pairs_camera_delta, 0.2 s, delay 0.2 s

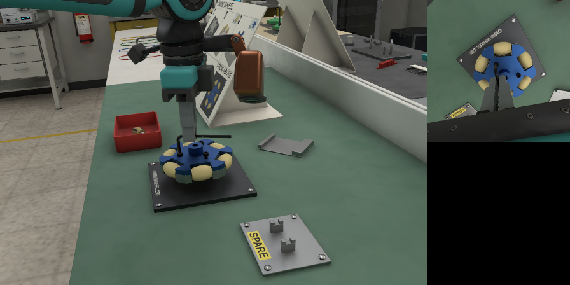R -40 -16 660, 5 91 41, 17 -41 90, 4. Camera 1194, -6 -91 -40

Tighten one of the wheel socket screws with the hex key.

position x=+0 y=+4 z=+1 rotation rx=+0.3 ry=+2.9 rz=+1.2 grip=-4
